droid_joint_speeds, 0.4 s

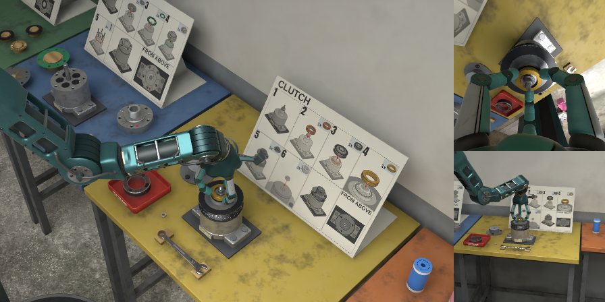R joints 2 26 76 31 -77 128, 569 43 963, -1 0 -100, -64 -77 0, 40, tips 0 -30 152, 24 14 152, -24 14 152. Torso joints 830. Camera 442 -976 2177, 10 69 -72, 99 -14 0

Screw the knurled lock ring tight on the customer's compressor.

[-0.19, -0.14, 0.23, -0.92, 0.41, 1.58, 0.83, 0.000, 0.000, 0.000, 0.000, 0.000, 0.000, 0.000, 0.000, 0.000, 0.000]
